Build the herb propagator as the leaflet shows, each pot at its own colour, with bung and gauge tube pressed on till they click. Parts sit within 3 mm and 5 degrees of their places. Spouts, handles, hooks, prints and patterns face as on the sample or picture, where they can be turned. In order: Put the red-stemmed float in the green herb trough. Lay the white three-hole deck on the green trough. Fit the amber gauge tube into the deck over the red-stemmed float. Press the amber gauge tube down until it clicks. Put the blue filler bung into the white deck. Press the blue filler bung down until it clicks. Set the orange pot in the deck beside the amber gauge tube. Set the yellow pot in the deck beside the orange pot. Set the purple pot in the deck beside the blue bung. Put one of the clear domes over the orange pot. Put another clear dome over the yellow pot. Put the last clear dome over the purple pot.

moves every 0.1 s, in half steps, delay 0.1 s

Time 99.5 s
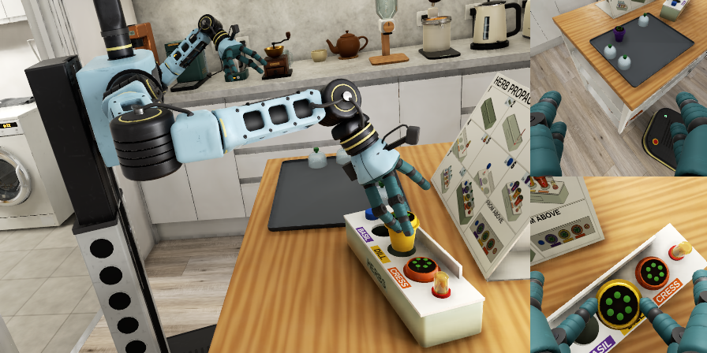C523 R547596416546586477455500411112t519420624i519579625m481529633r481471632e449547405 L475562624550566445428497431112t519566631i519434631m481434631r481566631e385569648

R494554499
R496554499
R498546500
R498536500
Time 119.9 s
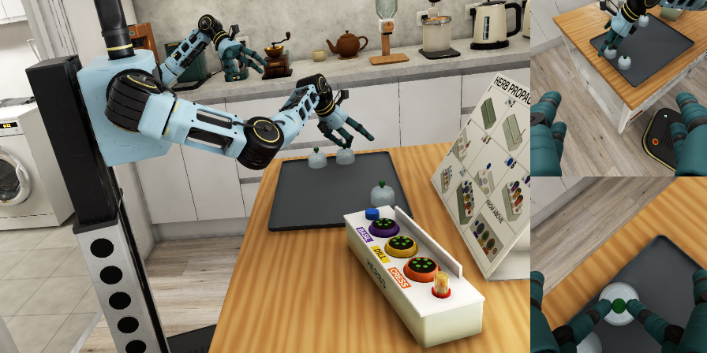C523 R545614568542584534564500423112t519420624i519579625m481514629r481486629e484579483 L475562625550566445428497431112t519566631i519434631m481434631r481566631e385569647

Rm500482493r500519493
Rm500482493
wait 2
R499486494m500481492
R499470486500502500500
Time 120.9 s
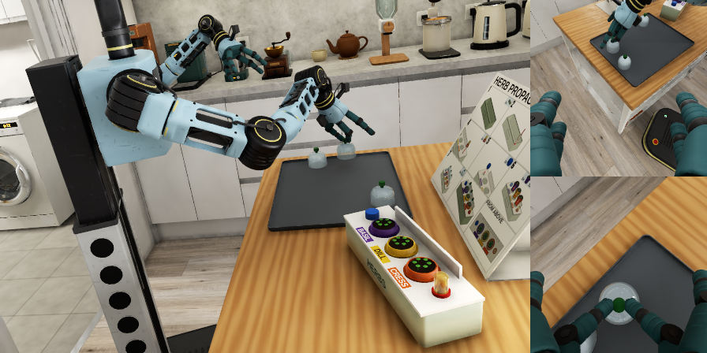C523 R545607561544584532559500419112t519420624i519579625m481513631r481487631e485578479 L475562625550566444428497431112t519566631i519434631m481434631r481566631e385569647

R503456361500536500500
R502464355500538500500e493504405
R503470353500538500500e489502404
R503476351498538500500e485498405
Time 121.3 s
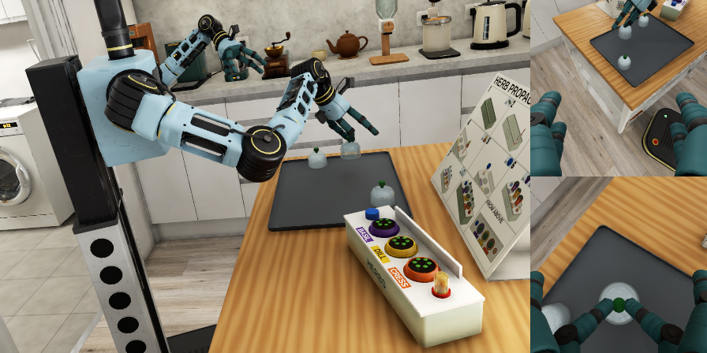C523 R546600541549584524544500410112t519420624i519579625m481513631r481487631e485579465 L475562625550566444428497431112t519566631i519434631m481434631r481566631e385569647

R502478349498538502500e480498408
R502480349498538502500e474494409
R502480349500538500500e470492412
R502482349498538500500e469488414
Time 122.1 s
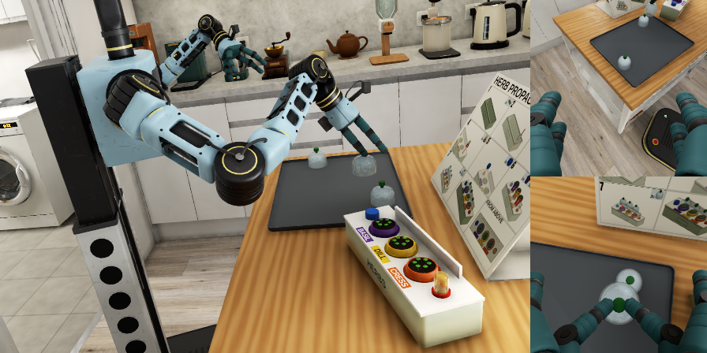C523 R547594497554584505508500400112t519420624i519579625m481513631r481487631e477577436 L475562625550566445428497431112t519566631i519434631m481434631r481566631e385569647

R503480351500538500500e458470431
R503480351498538500500e458466435
R503480351498538500500e457462439
R503480351498538500500e458460443
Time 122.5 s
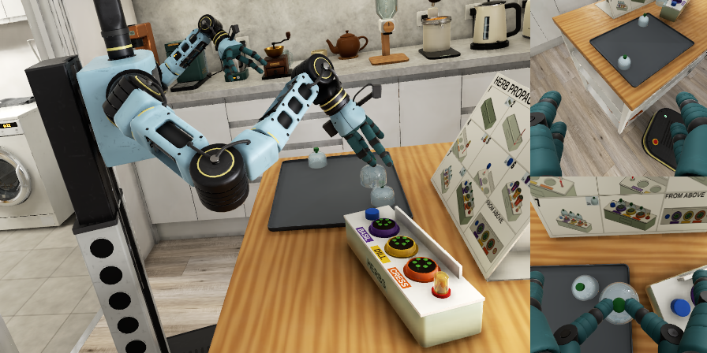C523 R548591471554584492485501401112t519420624i519579625m481513631r481487631e470573424 L475562625550566445428497431112t519566631i519434631m481434631r481566631e385569647

R505480352498538500500e459458449
R503480353500538500500
R503480353500538500500
R503480351500538500500
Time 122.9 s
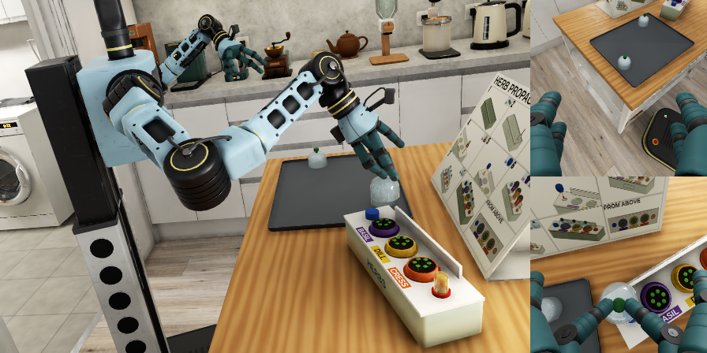C523 R548588448551584482465501406112t519420624i519579625m481513631r481487631e463566416 L475562625550566445428497431112t519566631i519434631m481434631r481566631e385569648

R503480353498538500500
R503482353498538500500
R503488353498538500500
R503496353498536500500
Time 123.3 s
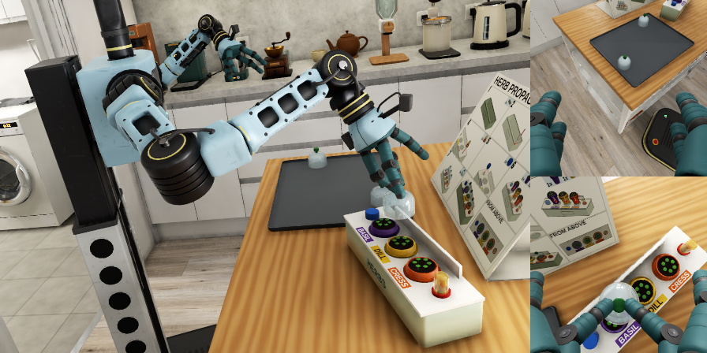C523 R549586424546584472447501415112t519420624i519579625m481513631r481487631e457560410 L475562624550566445428497431112t519566631i519434631m481434631r481566631e385569648

R502510359498534500500
R503522371498530500500
R501534404498522500500
R500538439500514498500
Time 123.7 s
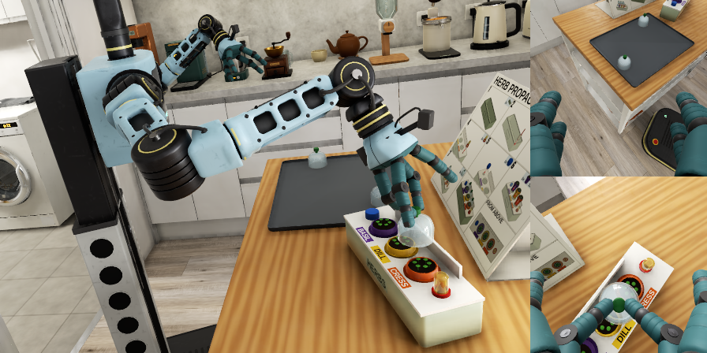C523 R550587403540585464433500426112t519420624i519579625m481513631r481487631e455557408 L475562624551566445428497431112t519566631i519434631m481434631r481566631e385569648

R498530470
hold
hold
R496500501498500500500
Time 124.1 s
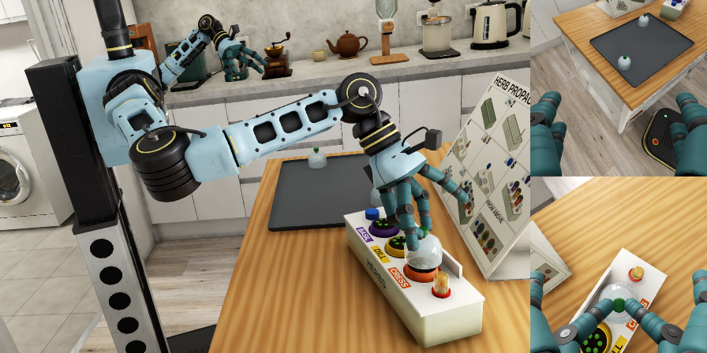C523 R550592397538584462429501429112t519420624i519579625m481513631r481487631e454557408 L475562624550566445428497431112t519566631i519434631m481434631r481566631e385569648

R498500500
hold
hold
R496508503e498496498
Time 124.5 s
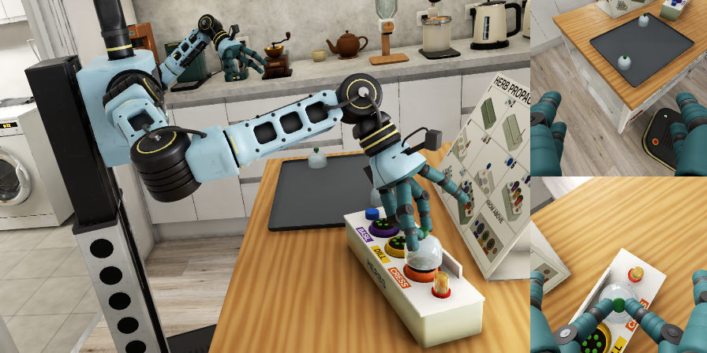C523 R550592397538584462430500429112t519420624i519579625m481513631r481487631e454557408 L475562624550566445428497431112t519566631i519434631m481434631r481566631e385569648

R495516507e495494497
R495522507
R495524505
R496524501
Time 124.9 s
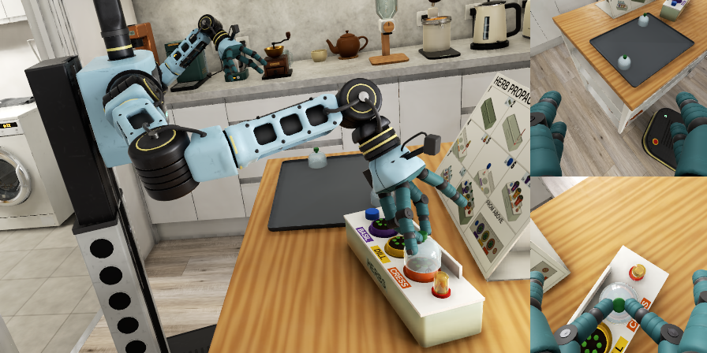C523 R550594398538584462430500429112t519420624i519579625m481513631r481487631e453556408 L475562624550566445428497431112t519566631i519434631m481434631r481566631e385569648

R498520500
R498514500
hold
hold
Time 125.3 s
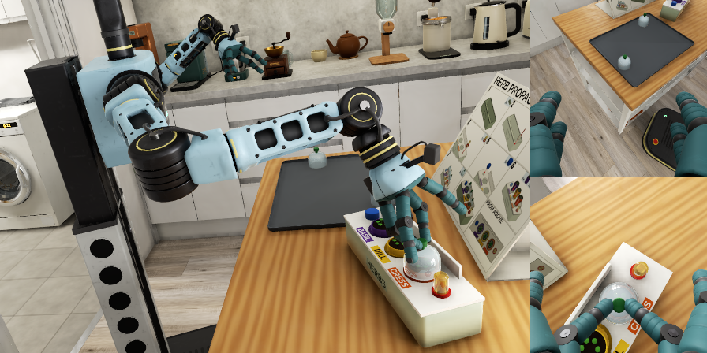C523 R550598398538584462430500429112t519420624i519579625m481513631r481487631e453557408 L475562624550566445428497431112t519566631i519434631m481434631r481566631e385569648

hold
hold
R498500498
hold
hold
R499500496
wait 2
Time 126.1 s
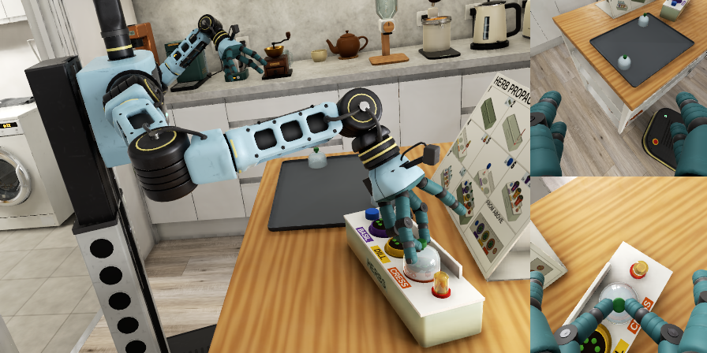C523 R550598398538584462430500429112t519420624i519579625m481513631r481487631e453557408 L475562625550566445428497431112t519566631i519434631m481434631r481566631e385569648

hold
Rm500500499r500499499
Rm500514499r500486499
Rm500512498r500488498
Rm500512498r500488498
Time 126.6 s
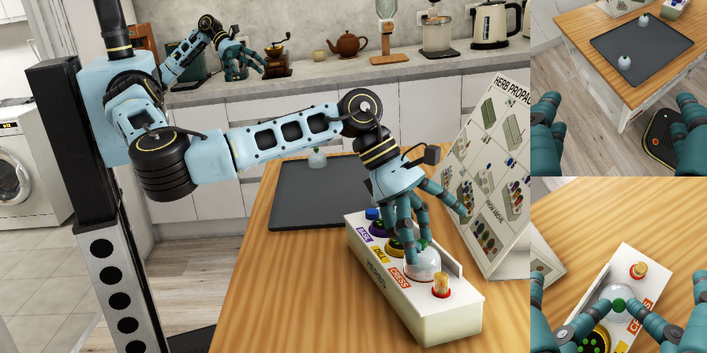C523 R550598398538584462430500429112t519420624i519579625m481515631r481485631e453557408 L475562625550566445428497431112t519566631i519434631m481434631r481566631e385569648

Rm500506500r500494500
Rm500501501r500499501
Rm500499502r500501502
Rm500498501r500502501
Rm500498501
hold
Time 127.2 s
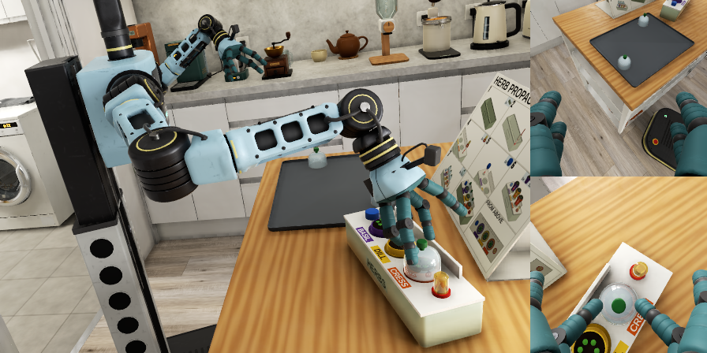C523 R550598398538584462430500429112t519420624i519579625m481525631r481475631e453557408 L475562624550566445428497431112t519566631i519434631m481434631r481566631e385569648

hold
hold
hold
R496498503
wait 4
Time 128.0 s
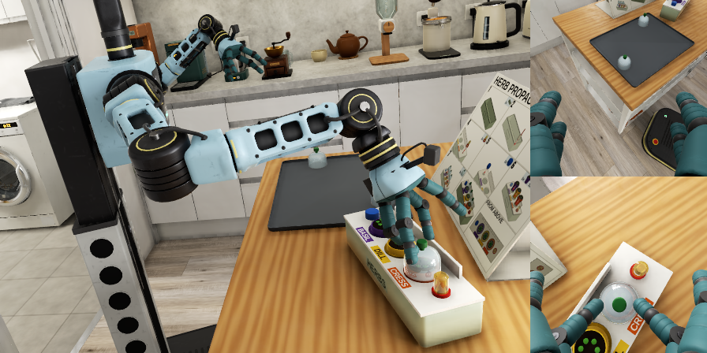C523 R550598398538584462430500429112t519420624i519579625m481524631r481476631e453557408 L475562624550566445428497431112t519566631i519434631m481434631r481566631e385569648

R497484505500498500500
R497470517500494500500
R499462547502484500500
R502466581502474500500
R504480613502466500500
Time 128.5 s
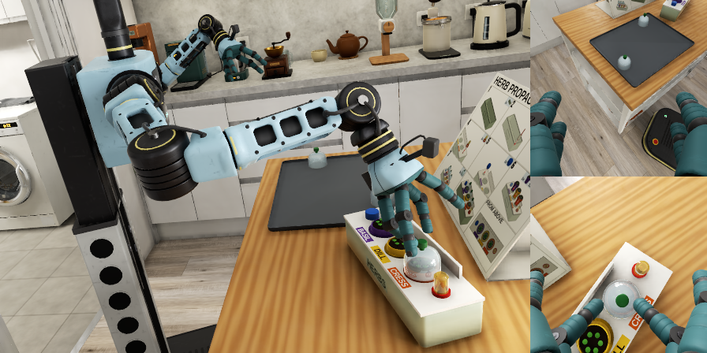C523 R550595399539584462431500428112t519420624i519579625m481524631r481476631e453556407 L475562624550566445428497431112t519566631i519434631m481434631r481566631e385569648

R505496636500460500500
R505508648500456502500
R506516652500454502500
R506516652502454502500
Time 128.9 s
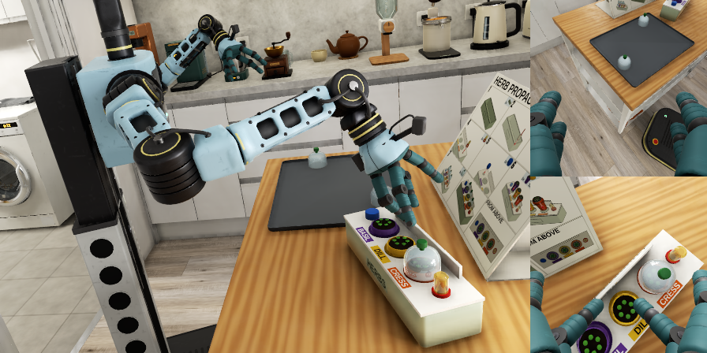C523 R551593419545584471447500415112t519420624i519579625m481524631r481476631e455559409 L475562624550566445428497431112t519566631i519434631m481434631r481566631e385569648

R506518652502454502500
R506518652502454502500
R508518653502454502500e544542548
R508518651502454500500
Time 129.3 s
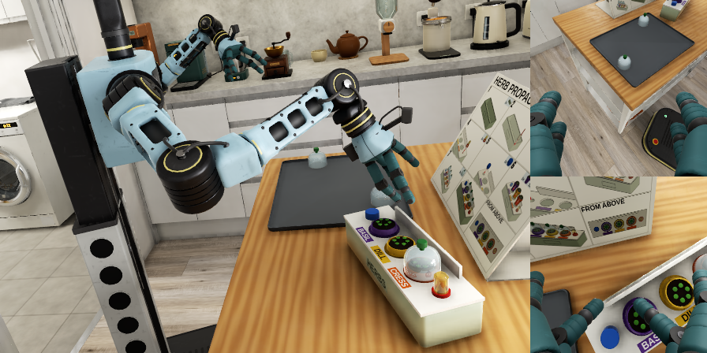C523 R553596443550585484469500405112t519420624i519579625m481524631r481476631e461567415 L475562624550566445428497431112t519566631i519434631m481434631r481566631e385569648

R508520653502454500500
R506522652502454500500
R507526649502454500500
R506532644500456502500
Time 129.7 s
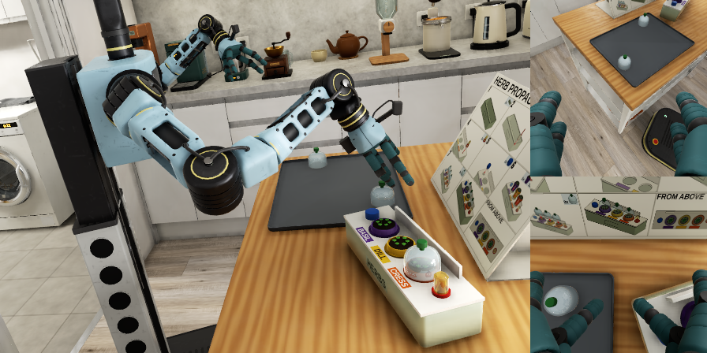C523 R554599467552585496493500400112t519420624i519579625m481524631r481476631e468574423 L475562625550566445428497431112t519566631i519434631m481434631r481566631e385569648

R506538631500462502500
R504540603500472500500
R502538569
R499526537
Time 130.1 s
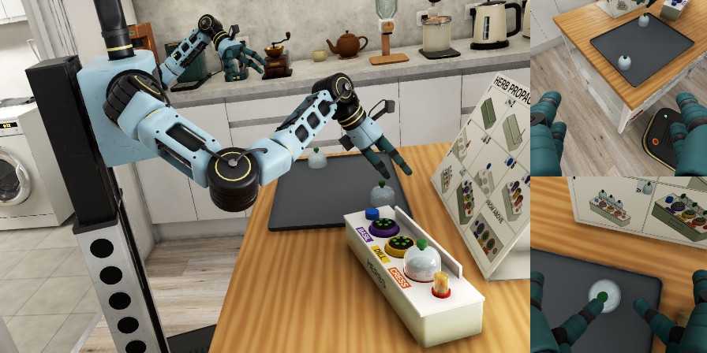C523 R556605489551586507514499401112t519420624i519579625m481524631r481476631e474579434 L475562625550566445428497431112t519566631i519434631m481434631r481566631e385569648

R497516515502498500500
R497506505
hold
hold
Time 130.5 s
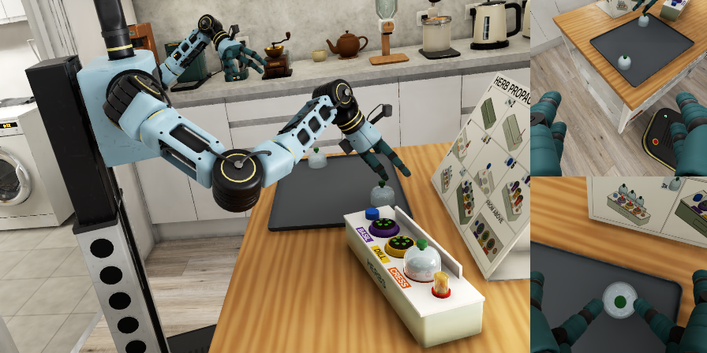C523 R556608494551586509518500402112t519420624i519579625m481524631r481476631e475581437 L475562625551566445428497431112t519566631i519434631m481434631r481566631e385569648

hold
hold
hold
R499498496
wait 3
R499508496
R501516496
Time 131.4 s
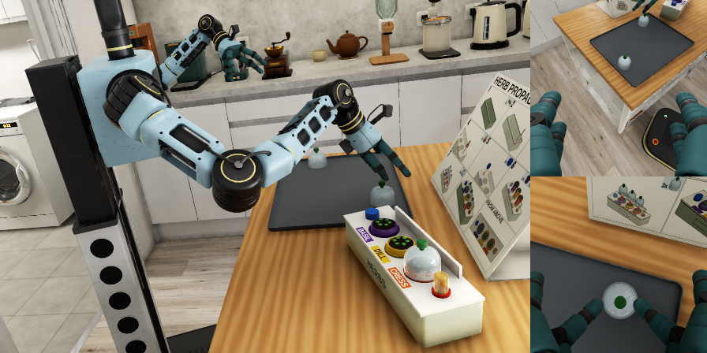C523 R556608493551586509518500402112t519420624i519579625m481524631r481476631e475581437 L475562625550566445428497431112t519566631i519434631m481434631r481566631e385569648

R501524494
R499528496e495502497
R497528496
R498524498
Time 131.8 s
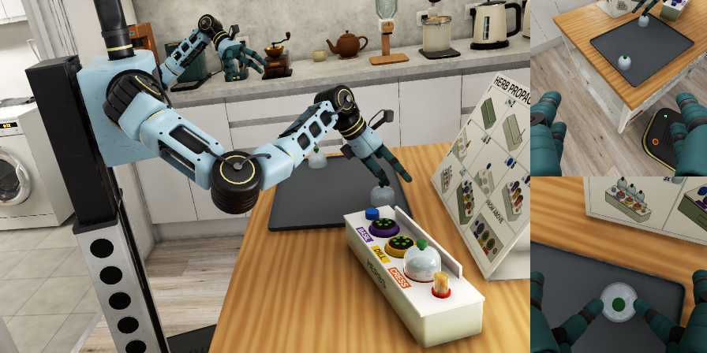C523 R556612493551586509518500402112t519420624i519579625m481524631r481476631e474581437 L475562625550566445428497431112t519566631i519434631m481434631r481566631e385569648

hold
hold
hold
hold
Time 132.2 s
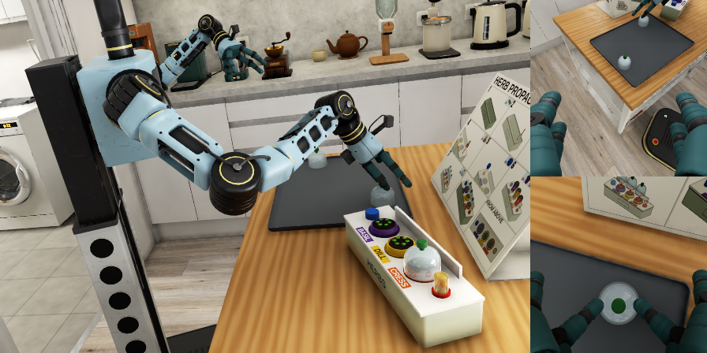C523 R556614493551586509517500402112t519420624i519579625m481524631r481476631e474582436 L475562625550566445428497431112t519566631i519434631m481434631r481566631e385569647

Rm500491500r500508500
Rm500481496r500518497
Rm500481495r500519496
R500500498m500482495r500519495
Rm500480492r500519493
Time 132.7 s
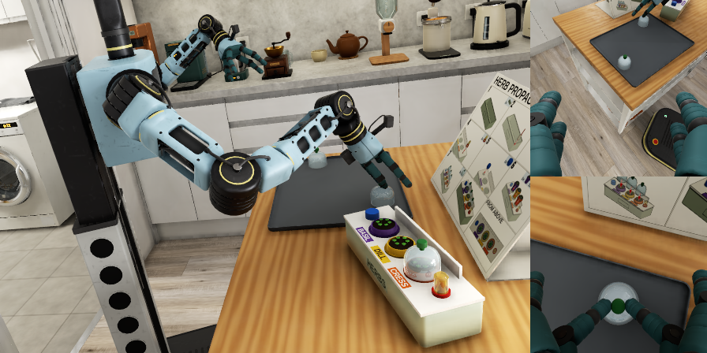C523 R556615493551586509518500402112t519420624i519579625m481513630r481486630e474582436 L475562625550566445428497431112t519566631i519434631m481434631r481566631e385569647

Rm500480491r500520492
hold
hold
hold
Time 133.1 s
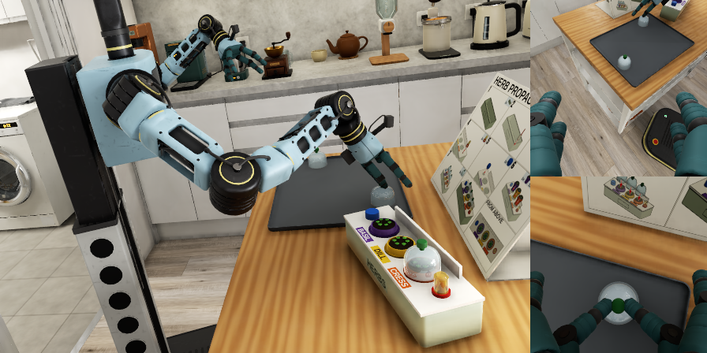C523 R556615493551586509518500402112t519420624i519579625m481513631r481487631e474582436 L475562625551566445428497431112t519566631i519434631m481434631r481566631e385569647

R497486496
R497468495500502500500
R496440480500510500500
R495418464500520500500
R491408436500530500500
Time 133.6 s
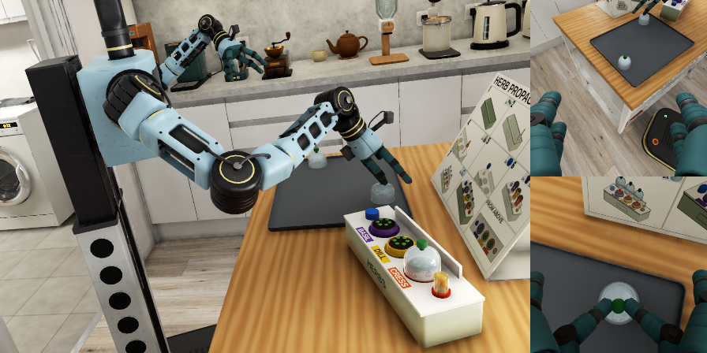C523 R556611492551586508516500401112t519420624i519579625m481512631r481486631e474581436 L475562625550566445428497431112t519566631i519434631m481434631r481566631e385569647

R487408413500536500500
R484420391500540500500
R484432377500542500500e479462445
R484446369500542500500
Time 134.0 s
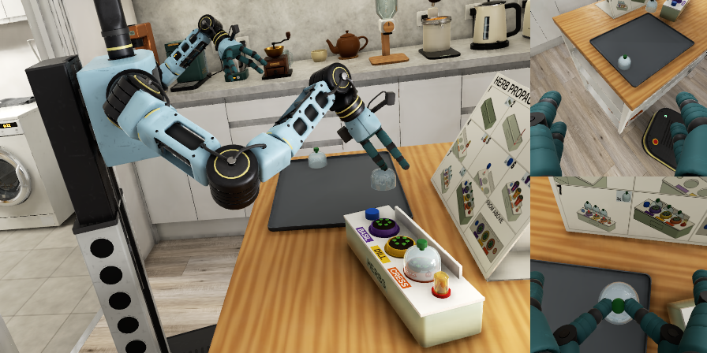C523 R555597481552586500499500400112t519420624i519579625m481512631r481486631e474576432 L475562625550566445428497431112t519566631i519434631m481434631r481566631e385569647

R483456363500542500500
R480466361498542500500
R482470359498544500500
R480476359498544500500
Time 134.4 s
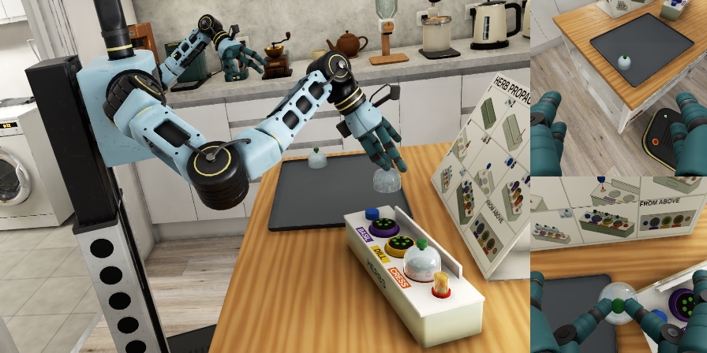C523 R552590460550586489477501403112t519420624i519579625m481512631r481486631e469571422 L475562625550566445428497431112t519566631i519434631m481434631r481566631e385569648

R482480359500544500500
R482486359500542500500e458456455
R482492359498542500500
R482504367498538500500
